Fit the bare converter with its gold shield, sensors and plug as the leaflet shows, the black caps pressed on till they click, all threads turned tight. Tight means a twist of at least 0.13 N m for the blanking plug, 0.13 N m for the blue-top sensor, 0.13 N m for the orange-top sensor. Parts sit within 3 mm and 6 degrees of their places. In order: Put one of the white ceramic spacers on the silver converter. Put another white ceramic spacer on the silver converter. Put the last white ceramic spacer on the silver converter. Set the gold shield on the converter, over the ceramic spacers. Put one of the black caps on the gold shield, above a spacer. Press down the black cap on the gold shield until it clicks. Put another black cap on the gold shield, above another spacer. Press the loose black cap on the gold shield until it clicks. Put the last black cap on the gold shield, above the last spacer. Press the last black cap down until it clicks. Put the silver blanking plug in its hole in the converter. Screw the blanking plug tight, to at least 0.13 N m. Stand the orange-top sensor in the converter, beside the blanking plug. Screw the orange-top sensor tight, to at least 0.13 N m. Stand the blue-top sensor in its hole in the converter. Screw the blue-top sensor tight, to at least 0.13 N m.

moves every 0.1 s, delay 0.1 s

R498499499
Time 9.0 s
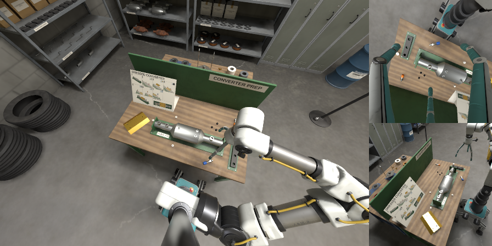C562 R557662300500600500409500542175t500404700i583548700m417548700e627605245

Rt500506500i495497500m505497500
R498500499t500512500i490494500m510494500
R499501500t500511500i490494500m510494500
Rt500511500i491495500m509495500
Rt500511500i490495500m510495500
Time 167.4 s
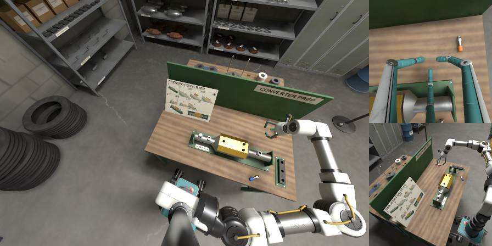C562 R658706344511592538563523426036t500475699i521512699m479512700e643642228

R553504501501468483500
R550509500501468483500
R545517500501468482500
R541525500501468481500
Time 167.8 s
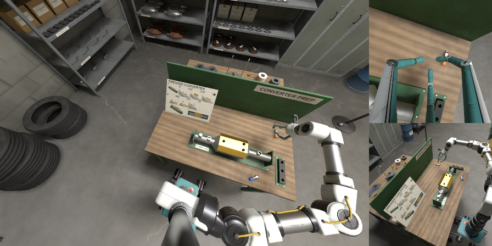C562 R676708345513590543588509454036t500475699i521512699m479512700e644646228

R536533500501469481500
R532539500501470481500
R526540500500472483500
R522537500500476484500
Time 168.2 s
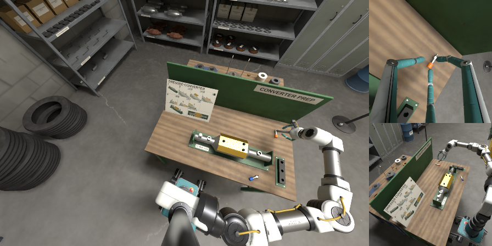C562 R689718346515586548599490488036t500475699i521512699m479512700e644652228

R516530501500481487500
R511523502500487490500
R507517504500492494500
R503513505
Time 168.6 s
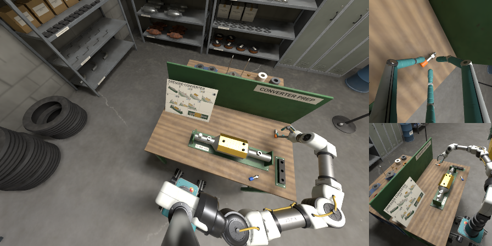C562 R696728346516585551597476510036t500475699i521512699m479512700e644658229

R501510505e498506510
R500506504e498504508
R500503502e499503508
R499501501
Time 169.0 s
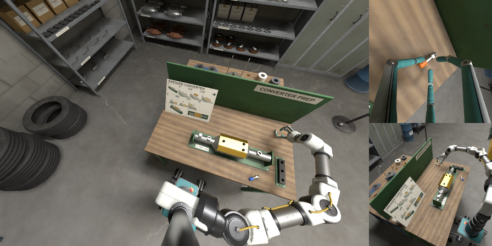C562 R698733348516584552595473515036t500475699i521512699m479512700e643659231

hold
R498500500
hold
hold
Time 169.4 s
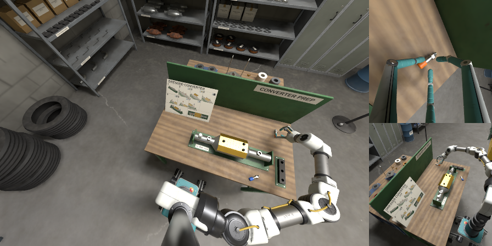C562 R698734348516584552595473515036t500475699i521512699m479512700e643659232

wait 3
R498497500
hold
R498496499
R498497499
hold
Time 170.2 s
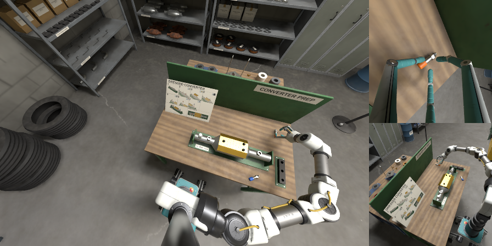C562 R698734348516584552595473515036t500475699i521512699m479512700e643659232

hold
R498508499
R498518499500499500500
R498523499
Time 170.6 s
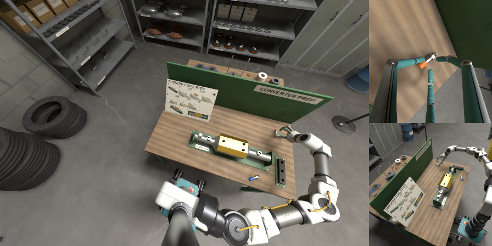C562 R698735348516584552595473515036t500475699i521512699m479512700e643659232

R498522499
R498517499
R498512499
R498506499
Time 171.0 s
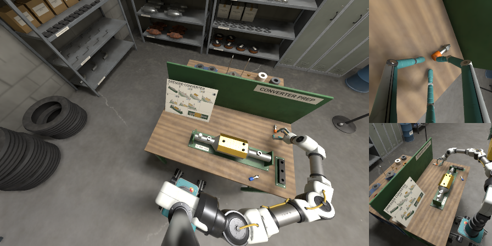C562 R698743348516584552595473516036t500475699i521512699m479512700e643663233

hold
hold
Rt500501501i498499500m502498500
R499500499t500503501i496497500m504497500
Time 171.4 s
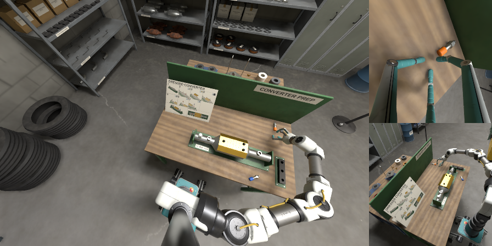C562 R698744348516584552595473515036t500476699i521512699m479512699e643664234

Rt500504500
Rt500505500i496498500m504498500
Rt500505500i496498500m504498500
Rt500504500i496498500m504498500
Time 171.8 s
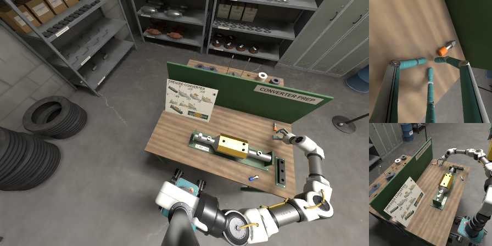C562 R698744348516584552595473516024t500482699i516509699m484509699e643664234

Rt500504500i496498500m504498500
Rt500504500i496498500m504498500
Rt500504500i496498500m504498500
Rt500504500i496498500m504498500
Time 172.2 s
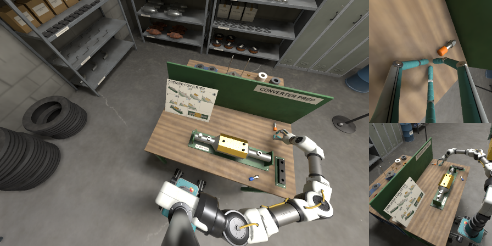C562 R698744348516584552595473516012t500488699i511507699m489506699e643664234

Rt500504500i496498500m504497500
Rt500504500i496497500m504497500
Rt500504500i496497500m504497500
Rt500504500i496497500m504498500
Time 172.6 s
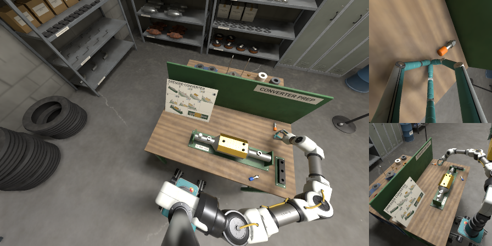C562 R698744348516584552595473516001t500493699i506504700m494503700e643664234

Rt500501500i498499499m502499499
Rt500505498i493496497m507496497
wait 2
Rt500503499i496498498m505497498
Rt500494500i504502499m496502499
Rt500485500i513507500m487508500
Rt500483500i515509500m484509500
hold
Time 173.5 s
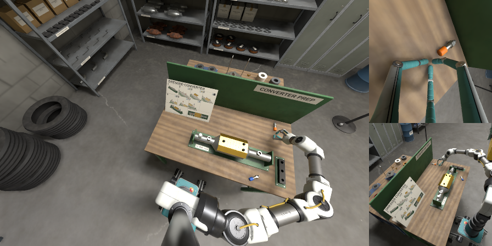C562 R698744348516584552595473516019t500484699i514508699m487508699e643664234

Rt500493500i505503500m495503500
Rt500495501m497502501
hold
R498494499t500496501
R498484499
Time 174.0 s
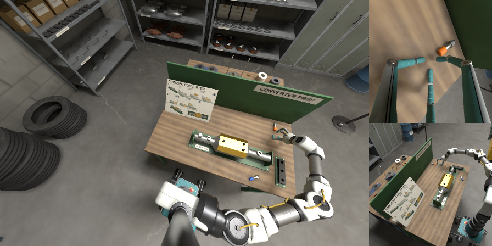C562 R698744348516584552595473515035t500476699i521512699m480512699e643664234

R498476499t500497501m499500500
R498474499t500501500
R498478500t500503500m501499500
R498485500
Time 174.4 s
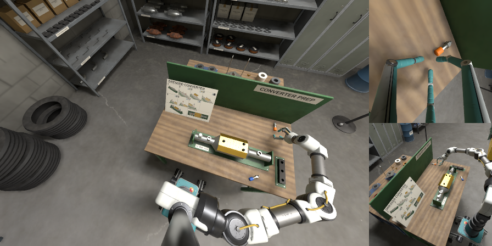C562 R698738348516584552595472515038t500473700i521512699m478513700e643661233

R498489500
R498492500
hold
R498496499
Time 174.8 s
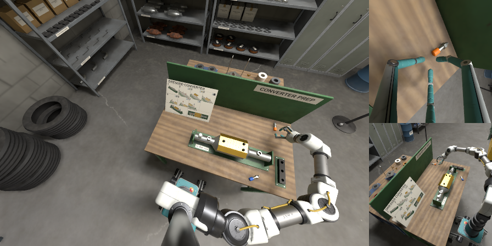C562 R698735348516584552595473515036t500476700i521512699m479512700e643660232

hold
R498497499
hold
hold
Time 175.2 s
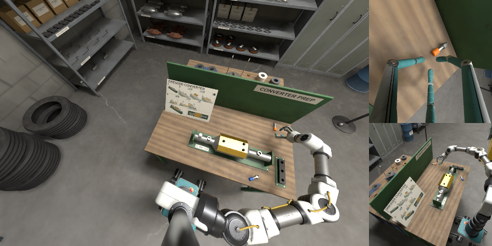C562 R698734348516584552595473515036t500476700i521512699m479512700e643660232

R501497513
R504495527
R505496537
R505497537
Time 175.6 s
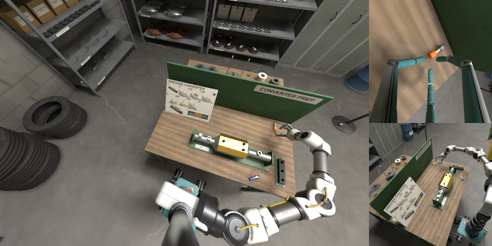C562 R699734353515584552595473516036t500476700i521512699m479512700e642660237

R503497529
R502497521
R501498513
R500499508
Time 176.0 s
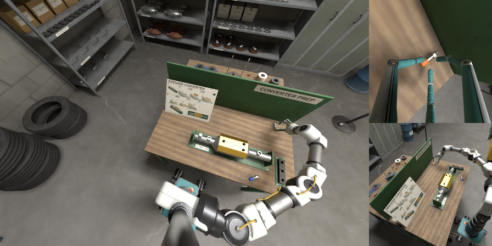C562 R701733363515584552595473516036t500476700i521512699m479512700e639662250

R499499504
R498500502
hold
hold
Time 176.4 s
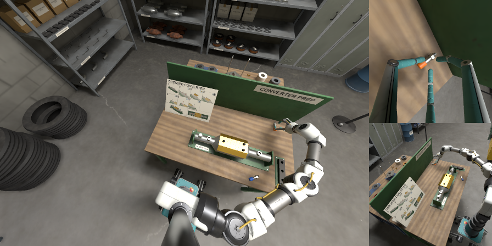C562 R701734365516584552595473516036t500476700i521512699m479512700e637663254

hold
hold
R497508498501501500500
R497517497
R497523497
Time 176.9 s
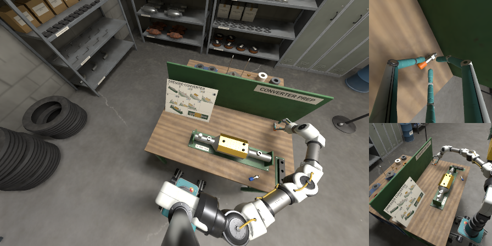C562 R701736365516584552595473515036t500476700i521512699m479512700e637664254

R497521498
R497517499
R498511499
hold
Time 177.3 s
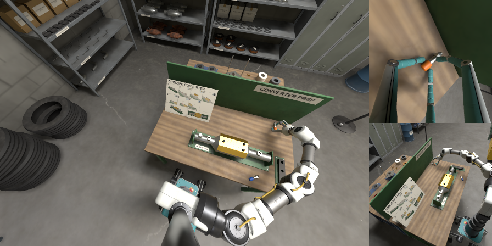C562 R701743364516584552595473515036t500476700i521512699m479512700e637668254

hold
hold
R498500499t500503500i498499501m503498500
Rt500505500i496498501m505497500
Rt500505500m505497500
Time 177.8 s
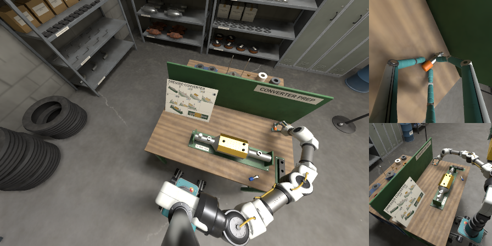C562 R701744364516584553595473514034t500477700i521512700m480512700e637669254

Rt500505500i499499500m505497500
Rt500501500m505497500
Rt500504499i493496498m505497498
Rt500508497i487493496m510494496
Rt500509496i486492495m510493495
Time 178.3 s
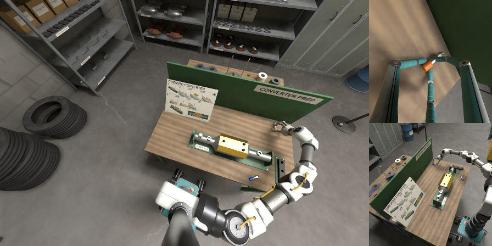C562 R701744364516583553595473514026t500481700i520511700m485509700e637669254

Rt500510497i485492495m512492495
R497500498499500500500t500510497i486492496m513491495
Rt500511497
Ri488493497m513490494
R498500499
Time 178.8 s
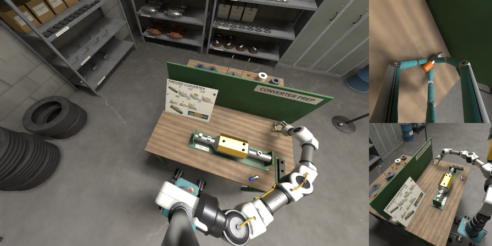C562 R702744365516583553595472514023t500483699i516510698m486510700e637669254

hold
hold
hold
R498492498m513489494
R498483498
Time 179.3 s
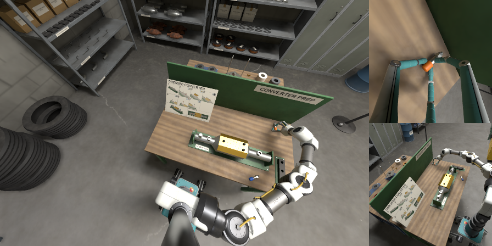C562 R702743365516583553595472514022t500483699i516509698m486509699e637669254

R498476498
R497473499t500507498i498499500m508490496
R497477499i502502501m507489496
R497482499t500509498i501501501m508488496
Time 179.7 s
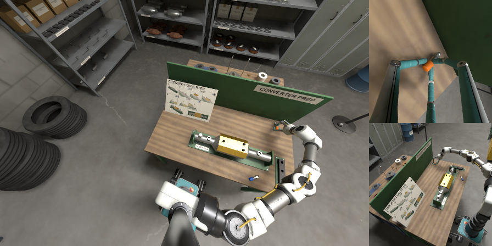C562 R701738364516584552595473515018t500483699i511507698m486510699e637666253

R497489499t500510497i498499500m510486495
Rt500511496i496498498m511486494
Rm511485494
Ri497498499
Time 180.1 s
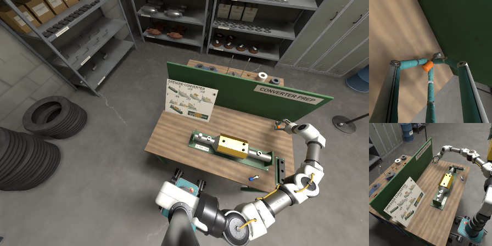C562 R701734364516584552595473515019t500483699i511507698m486509699e638663253

Ri498499500m511486494
Ri499499500m511486494
B497501500
B487505500
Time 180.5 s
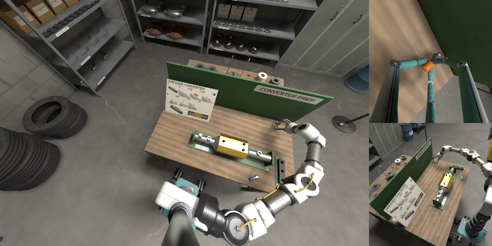C562 R701734364516584552595473515019t500482699i511507698m486508699e638663253

B473510500
B460515500
Rt499511497i500499500 B452519500
B447520499
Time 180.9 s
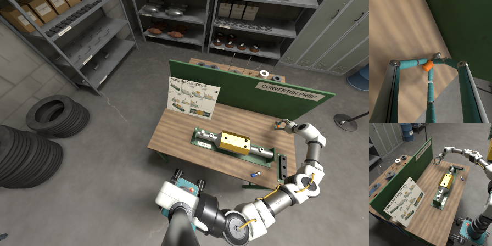C562 R699735364516584552595473515019t500482699i511507698m486508699e636663252

B447520499
R498498498 B451518500
B459515500
B470510499
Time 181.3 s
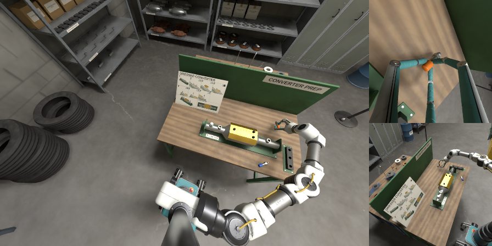C562 R701734365516584552595473515019t500482699i512507698m486508699e638663253

B484505499
hold
hold
hold
